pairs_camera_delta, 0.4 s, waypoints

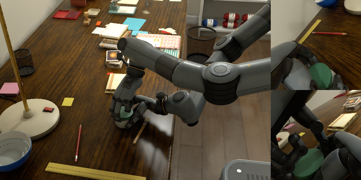R -41 95 1173, -79 61 7, -36 -56 75, 57, tips 15 1 124, 26 74 124, 6 74 124, -14 43 57. L -43 75 1146, 2 81 59, 51 -52 69, 61, tips 20 -6 124, 27 -83 125, 6 -85 125, -13 -41 58. Camera 1544, -1 -80 -59

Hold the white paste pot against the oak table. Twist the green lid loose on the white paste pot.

R: position x=-2 y=+0 z=+2 rotation rx=+0.3 ry=+0.6 rz=-0.3 grip=-15 thumb thumb_x=+5 thumb_y=+37 thumb_z=-2 index index_x=-1 index_y=-15 index_z=-4 middle middle_x=+0 middle_y=-13 middle_z=-4 ring ring_x=+0 ring_y=+0 ring_z=+0 | L: position x=-1 y=+0 z=+1 rotation rx=+0.8 ry=+26.1 rz=+18.5 grip=+9 thumb thumb_x=-1 thumb_y=+5 thumb_z=+0 index index_x=+0 index_y=-4 index_z=+0 middle middle_x=+0 middle_y=-5 middle_z=+0 ring ring_x=+0 ring_y=+0 ring_z=+0
